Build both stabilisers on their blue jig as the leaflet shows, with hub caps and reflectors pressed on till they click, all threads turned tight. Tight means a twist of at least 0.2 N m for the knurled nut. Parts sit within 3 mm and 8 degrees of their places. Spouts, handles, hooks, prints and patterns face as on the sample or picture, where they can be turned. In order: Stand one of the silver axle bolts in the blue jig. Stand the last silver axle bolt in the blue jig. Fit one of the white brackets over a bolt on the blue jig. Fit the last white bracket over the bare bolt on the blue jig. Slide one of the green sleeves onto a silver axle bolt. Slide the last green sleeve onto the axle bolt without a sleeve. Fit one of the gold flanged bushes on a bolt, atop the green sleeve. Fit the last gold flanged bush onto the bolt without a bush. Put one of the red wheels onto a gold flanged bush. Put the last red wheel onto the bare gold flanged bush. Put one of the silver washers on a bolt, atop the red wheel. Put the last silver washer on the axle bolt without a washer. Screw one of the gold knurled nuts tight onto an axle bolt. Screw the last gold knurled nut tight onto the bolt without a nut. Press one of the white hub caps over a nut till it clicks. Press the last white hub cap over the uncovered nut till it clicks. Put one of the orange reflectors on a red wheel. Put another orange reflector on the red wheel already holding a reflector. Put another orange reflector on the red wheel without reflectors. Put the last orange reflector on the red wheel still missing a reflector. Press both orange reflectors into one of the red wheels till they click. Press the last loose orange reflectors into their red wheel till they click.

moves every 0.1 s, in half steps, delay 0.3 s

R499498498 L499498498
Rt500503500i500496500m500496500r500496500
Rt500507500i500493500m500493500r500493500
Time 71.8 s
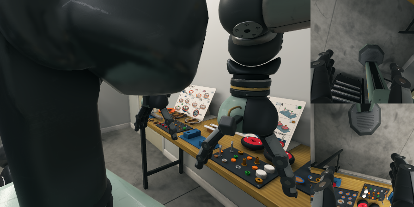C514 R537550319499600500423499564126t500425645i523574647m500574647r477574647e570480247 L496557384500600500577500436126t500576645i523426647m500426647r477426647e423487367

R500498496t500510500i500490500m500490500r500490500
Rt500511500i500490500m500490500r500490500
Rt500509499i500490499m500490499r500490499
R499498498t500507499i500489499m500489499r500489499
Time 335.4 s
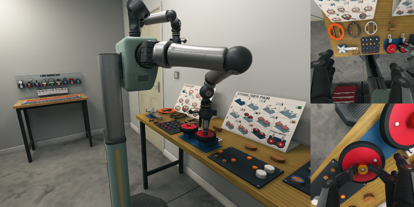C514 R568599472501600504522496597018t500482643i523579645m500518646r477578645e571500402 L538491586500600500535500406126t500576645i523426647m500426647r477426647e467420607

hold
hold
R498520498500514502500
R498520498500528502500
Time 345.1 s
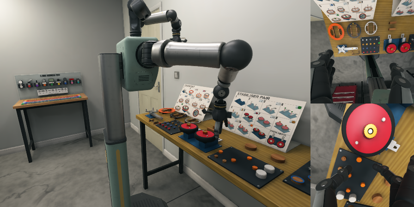C514 R583597455502600503551496586047t500467645i523603629m500532646r477603629e563495390 L539490586500600500535500406126t500576645i523426647m500426647r477426647e467420607

R568516424498472498500e495496495
R568518422500472498500e500496500
R570516421500472498500e505500505
R566516424498474500500e514500516
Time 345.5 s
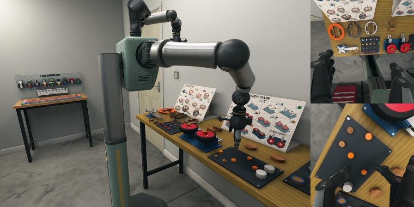C514 R599602437501600503533497595047t500467645i523603629m500532646r477602629e557495384 L539490586499600500535500406126t500576645i523426647m500426647r477426647e467420607

R566516426498474498500
R561516433498474498500
R540516454500482498500
R521516475500490498500
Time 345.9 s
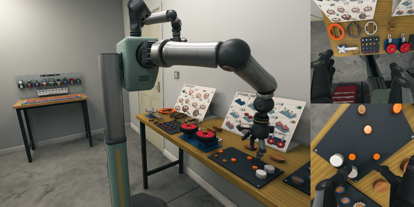C514 R614606419500600503513497599048t500467645i523603629m500532646r477602629e558495385 L539490586499600500535500406126t500576645i523426647m500426647r477426647e467420607

R508510487
hold
R498500500
hold
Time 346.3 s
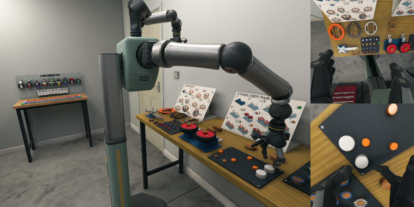C514 R622610410500600503501497600048t500467645i523603629m500532646r477602629e562497389 L539490586499600500535500406126t500576645i523426647m500426647r477426647e467420607

hold
hold
hold
hold
R496494503
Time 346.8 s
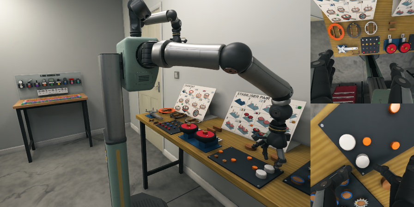C514 R623610410500600503501497600048t500467645i523603629m500532646r477602629e562497390 L539490586499600500535500406126t500576645i523426647m500426647r477426647e467420607

hold
hold
hold
R496508503
R496520503t500501500m500499500
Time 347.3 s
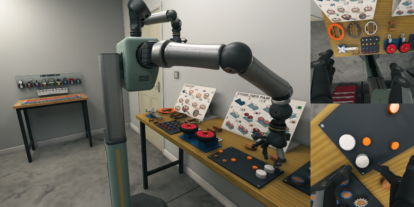C514 R623610410500600503501497600048t500467645i523603629m500532646r477602629e562497389 L539490586499600500535500406126t500576645i523426647m500426647r477426647e467420607

R496528503t500505500m500495500
R498530502m500492500
R498520502m500496500
R498508500t500505500m500496500
R496502501t500505500m500496500
